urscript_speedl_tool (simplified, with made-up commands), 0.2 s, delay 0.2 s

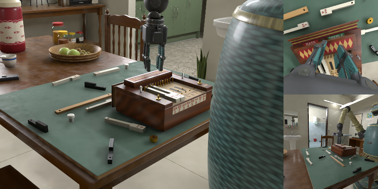R 53 340 1176, 0 100 0, 97 0 24, 34. Base. Camera 508, 1 36 93, 100 -3 0

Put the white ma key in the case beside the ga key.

speedl(in_tool([0.233, -0.101, 0.048, 0.01, 0.00, 1.33]), a=5)
rq_move(177)
set_base([0.000, 0.000, 0.00])
